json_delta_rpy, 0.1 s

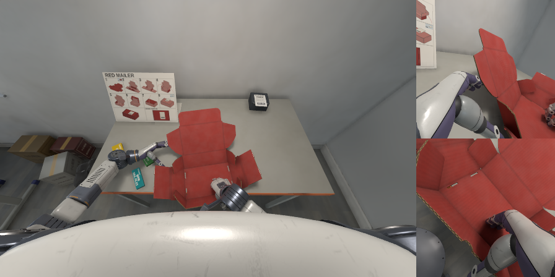R 260 -48 809, -19 -8 -98, 90 38 -21, 96, tips 15 -13 123, 21 104 125, 4 103 126, -13 107 121, -28 104 103. L 446 205 858, -22 -86 -46, -91 35 -22, 96, tips 15 13 123, 21 -105 124, 4 -106 125, -12 -107 122, -28 -105 102. Base. Head 0 56. Camera 119 0 1496, 56 0 -83, 0 -100 0

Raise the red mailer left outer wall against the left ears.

{"left": {"position": {"x": -9.8, "y": -8.4, "z": 4.8}, "rotation": {"roll": -0.6, "pitch": 1.8, "yaw": 1.6}}}
